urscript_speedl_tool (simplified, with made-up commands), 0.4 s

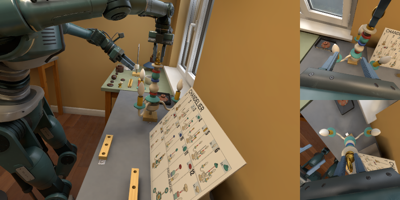R 58 146 793, 0 100 -1, 96 0 -28, 25. L -71 208 846, 83 56 2, 2 1 -100, 69. Base. Camera 483, 5 42 91, 99 -12 0

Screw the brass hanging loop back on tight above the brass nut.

right: speedl(in_tool([0.000, 0.000, 0.000, 0.00, -0.01, 0.01]), a=5)
right: rq_move(149)
left: speedl(in_tool([0.000, 0.000, 0.000, 0.00, 0.00, 0.00]), a=5)
left: rq_move(96)
set_base([0.000, 0.000, 0.000])
